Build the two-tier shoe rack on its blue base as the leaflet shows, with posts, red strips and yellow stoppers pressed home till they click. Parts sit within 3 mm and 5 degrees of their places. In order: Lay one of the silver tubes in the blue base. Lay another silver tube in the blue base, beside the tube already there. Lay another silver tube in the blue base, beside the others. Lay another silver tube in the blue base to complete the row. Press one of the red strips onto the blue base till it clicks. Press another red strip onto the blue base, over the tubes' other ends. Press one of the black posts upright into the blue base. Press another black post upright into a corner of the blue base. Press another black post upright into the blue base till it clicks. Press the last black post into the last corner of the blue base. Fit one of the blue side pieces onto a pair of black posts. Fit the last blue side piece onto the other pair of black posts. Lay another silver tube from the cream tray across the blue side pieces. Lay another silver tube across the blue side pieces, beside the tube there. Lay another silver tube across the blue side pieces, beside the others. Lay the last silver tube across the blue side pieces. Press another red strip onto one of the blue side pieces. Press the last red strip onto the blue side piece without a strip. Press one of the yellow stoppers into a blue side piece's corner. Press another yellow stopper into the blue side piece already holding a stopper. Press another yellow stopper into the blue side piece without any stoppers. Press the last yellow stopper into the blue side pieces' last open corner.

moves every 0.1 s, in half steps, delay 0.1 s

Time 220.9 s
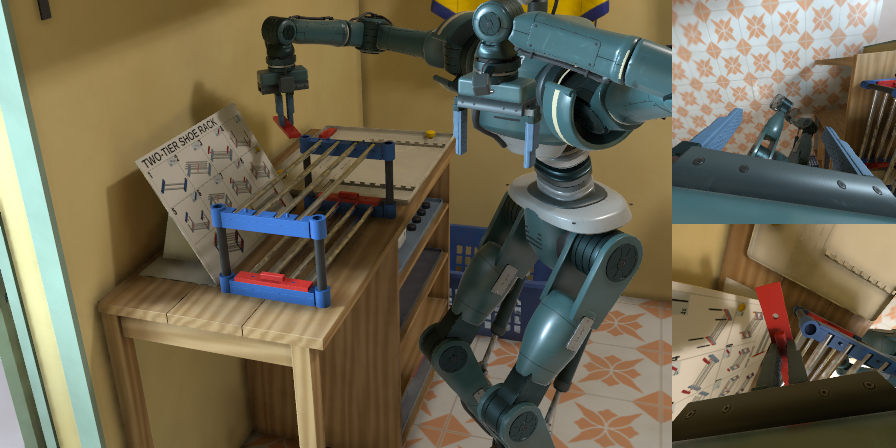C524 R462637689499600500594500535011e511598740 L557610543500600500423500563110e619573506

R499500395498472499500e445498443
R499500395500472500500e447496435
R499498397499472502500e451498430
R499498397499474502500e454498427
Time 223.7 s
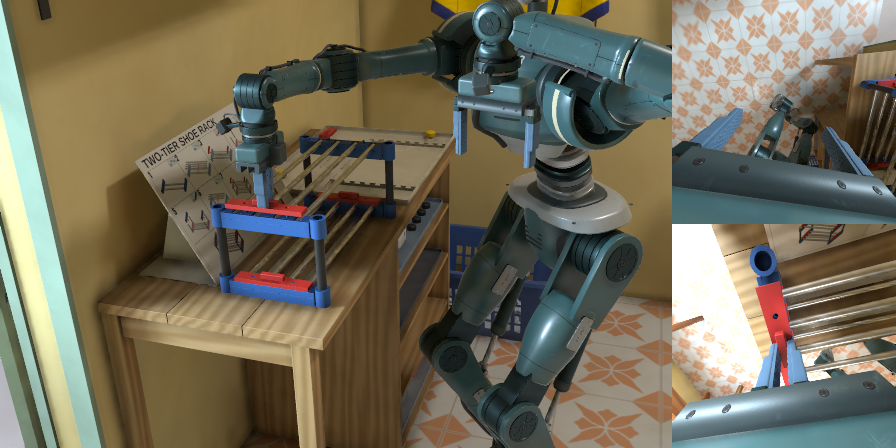C524 R458644589499600500537500593011e494598655 L556610543500600500423500563110e619573506

hold
R500500500
hold
R500502500
R500512500e500498500 Le500500500
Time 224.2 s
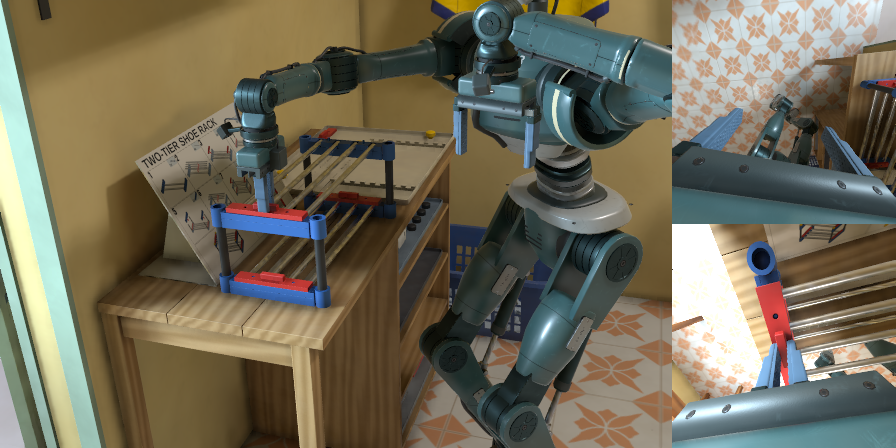C524 R458646589499600500537501593011e494598655 L557610543500600500423500563110e619573506

R500522500
R500532500
R500540500
R500540500
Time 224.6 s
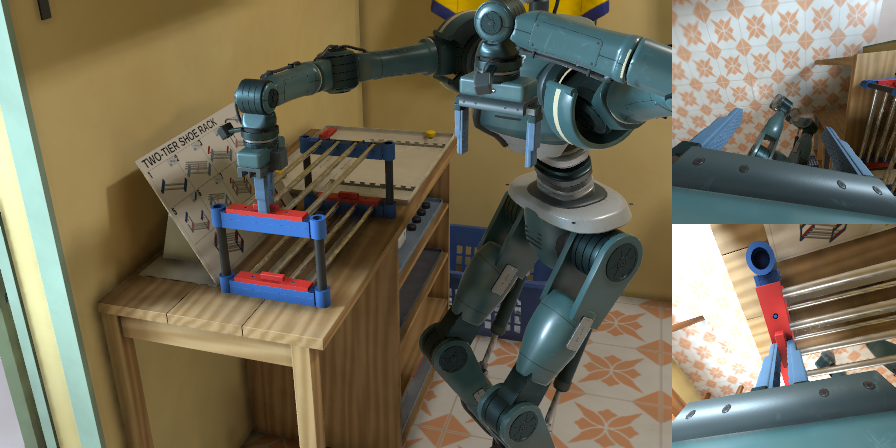C524 R458646589499600499537501593011e494598655 L557610544500600500423500563110e619573506

hold
hold
R500526500
R500512500
R500502500
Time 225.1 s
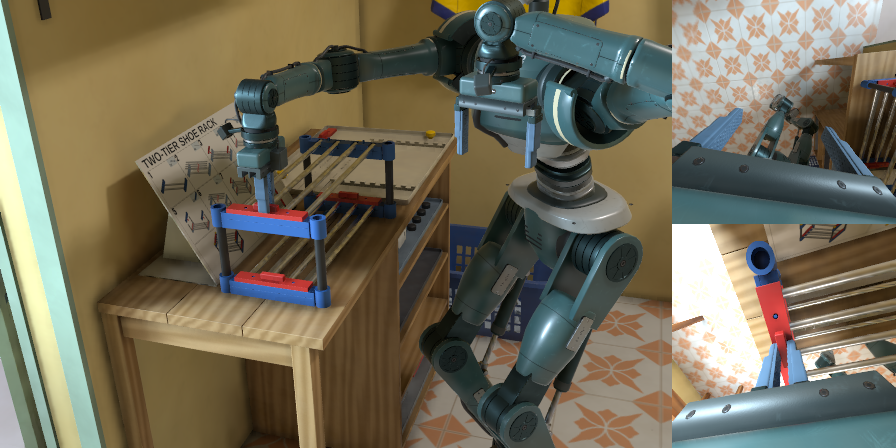C524 R458646589499600500537501593011e494598655 L557610543500600500423500563110e619573506

R500494500
hold
R500494500
hold
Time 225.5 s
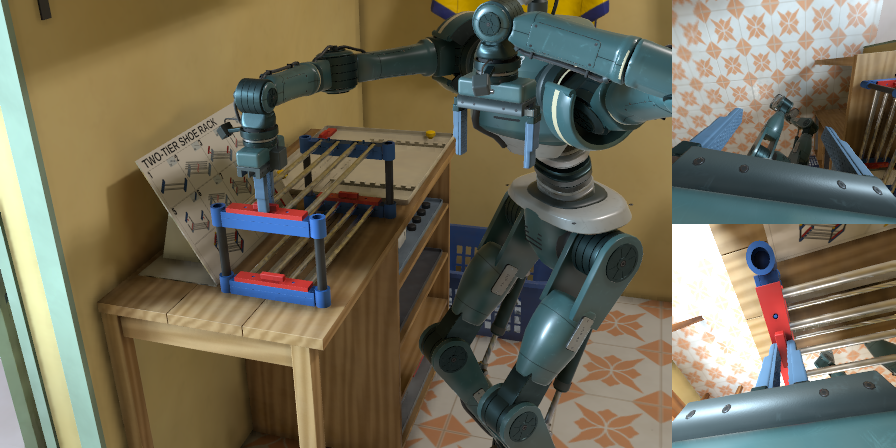C524 R458645589499600500537501593011e494598655 L556610543500600500423500563110e619573506

hold
R500502500
R500506500500500500511
R500506500
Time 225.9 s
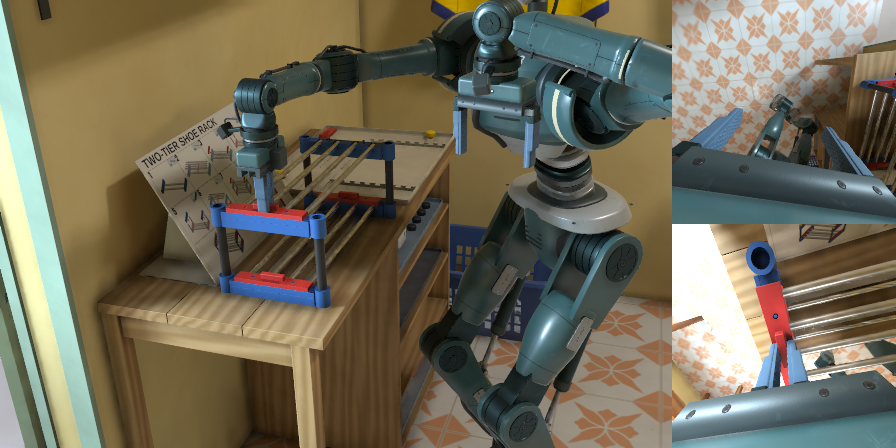C524 R458646589499600500537501593015e494598655 L556610543500600500423500563110e619573506

hold
hold
R500500500
R500482500
R500460500
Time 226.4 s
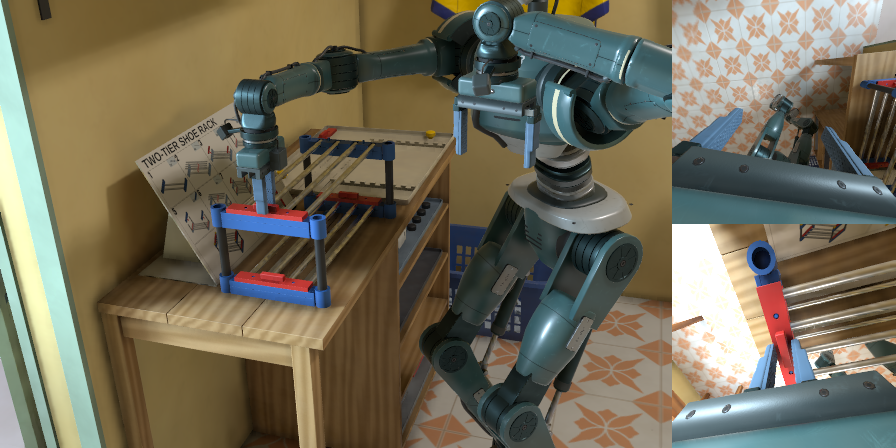C524 R458646589499600500537500593022e494597655 L556610543500600500423500563110e619573506

R500454500
R502462501
R500478500
R500492500
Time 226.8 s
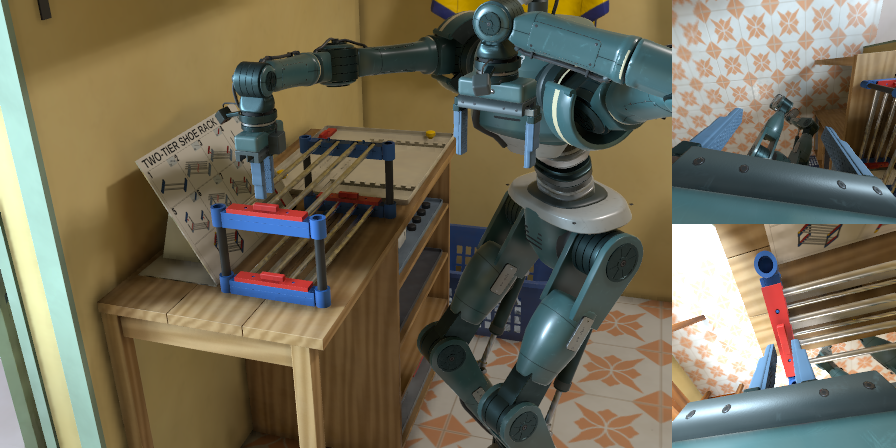C524 R458637589499600500537501593022e494593654 L557610543500600500423500563110e619573506

hold
hold
hold
B498498499
B494493498
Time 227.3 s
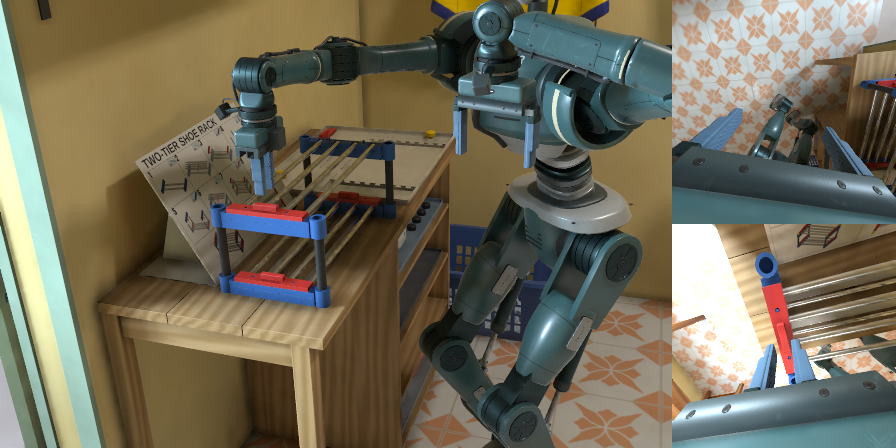C524 R458636589499600500537500593022e495593654 L556610543500600500423500563110e619573506

B489487497
B484482496
B480477495
B477474494
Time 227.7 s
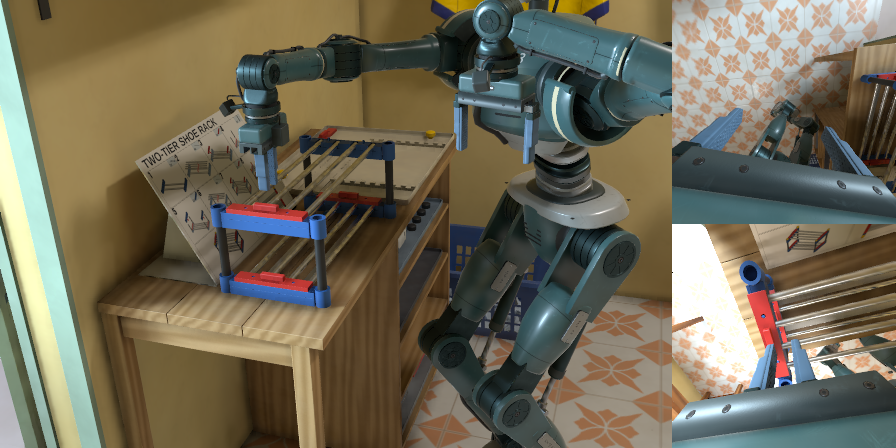C524 R461636601499600500538500592022e498593665 L559610553500600500424500564110e620573515

B474471493
B472468493
B470466492
B469465492
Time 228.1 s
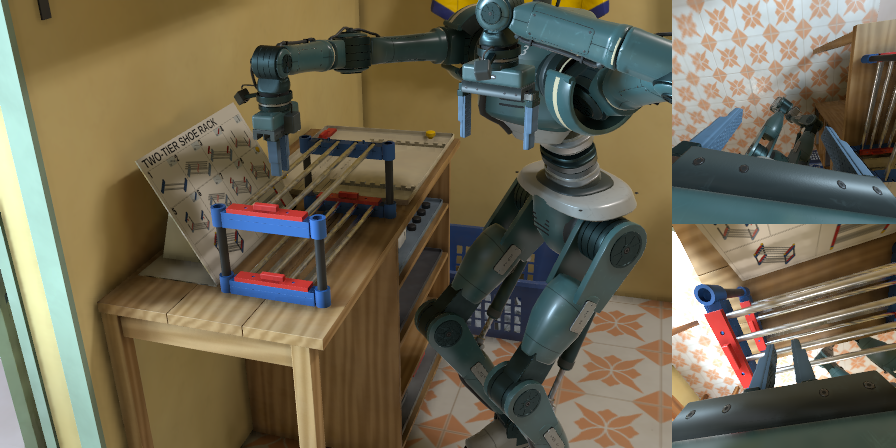C524 R466636622499600500540500591022e505593685 L563610572500600500425500566110e624573533

B469465492
B470465492
B471466492
B472469493
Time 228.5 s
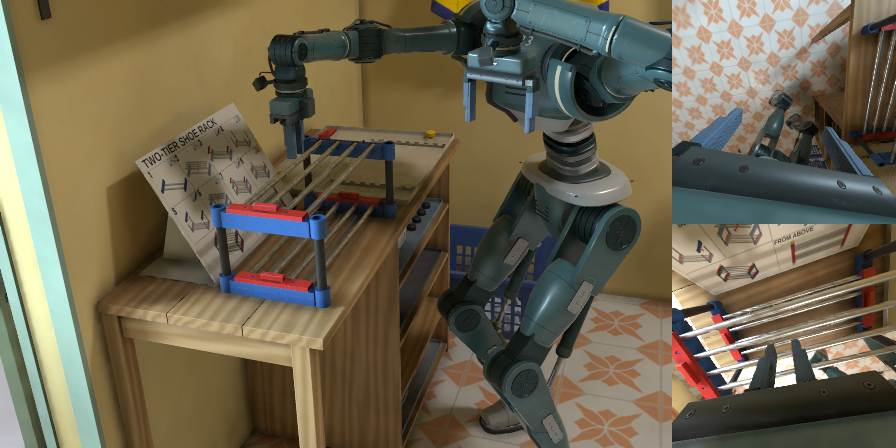C524 R472636642499600500542501591022e513593707 L567610590500600500427500568110e628573552

B475472494
B478475494
B481478495
B485483496
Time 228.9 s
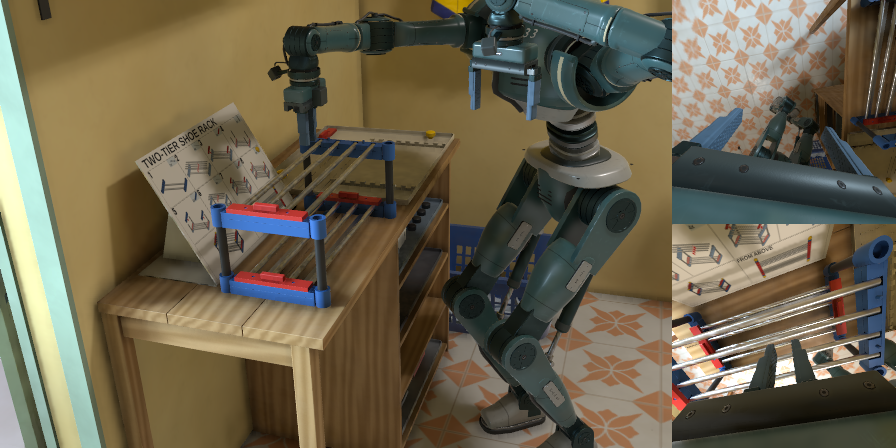C524 R477636660499600500544501590022e519593723 L572610606500600500428500569110e631573566

B490488497
B494494498
hold
hold
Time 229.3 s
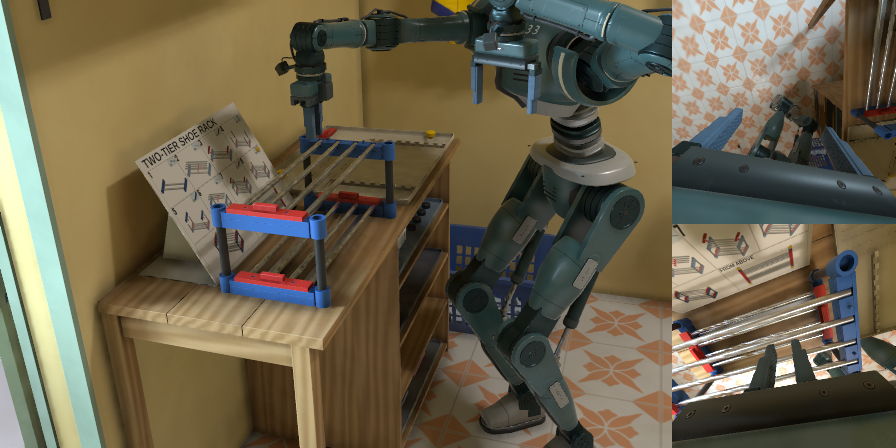C524 R479636667499600500545501589022e521593728 L574610612500600500428500570110e632573570

hold
hold
hold
hold
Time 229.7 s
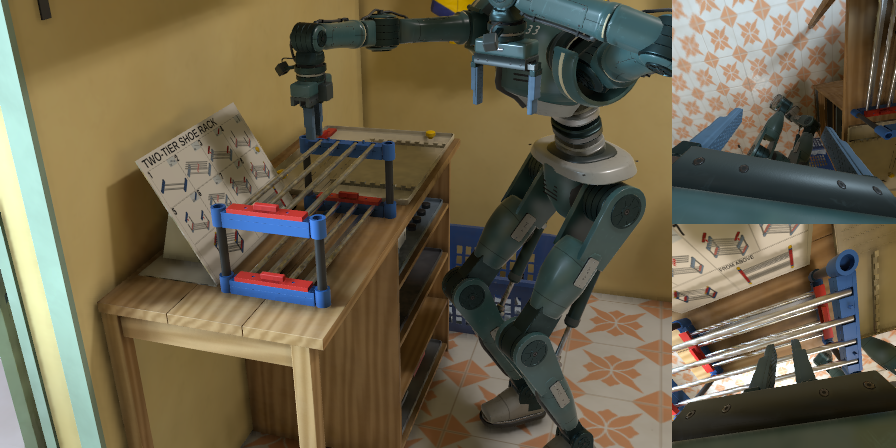C524 R479636666499600500545501589022e521593728 L574610612500600500428500570110e632573569

hold
R500504525500506500500
R500506552500512500500
R498510581500518500500
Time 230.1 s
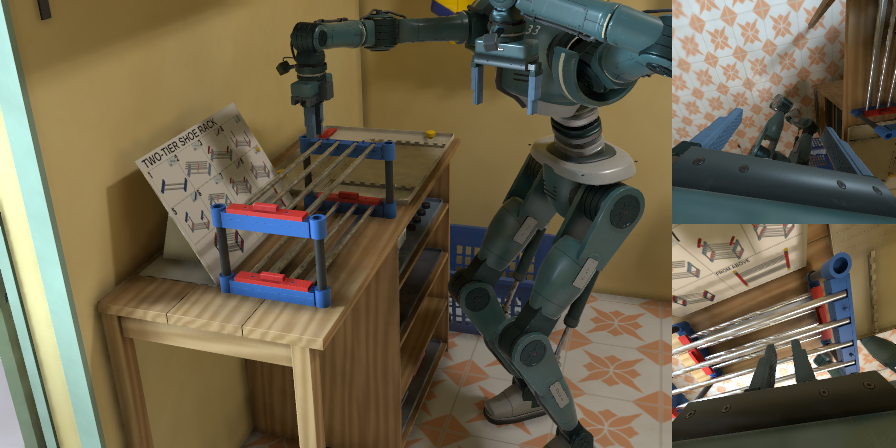C524 R479637672499600500549501587022e519594735 L574610612500600500428500570110e632573569

R501512599500524500500
R500514607500526500500
R500514607501524498500e501510605
R500514607501526498500
